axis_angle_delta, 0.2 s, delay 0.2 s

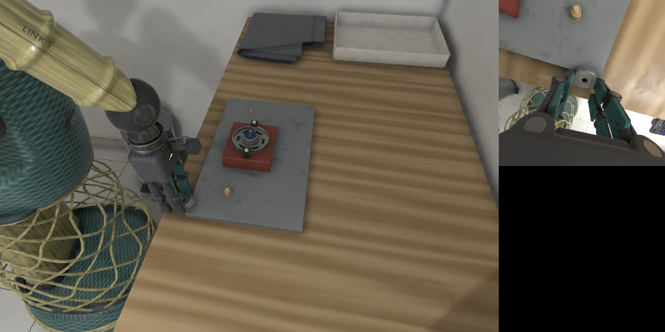R 495 -220 31, 12 -2 -99, -14 -99 1, 37. Camera 678 -658 601, -4 68 -74, 100 3 -3

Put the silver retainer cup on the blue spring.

position: 0.0 0.2 1.0; rotation: -0.79 -0.59 0.16 0.1; gripper: 3.1
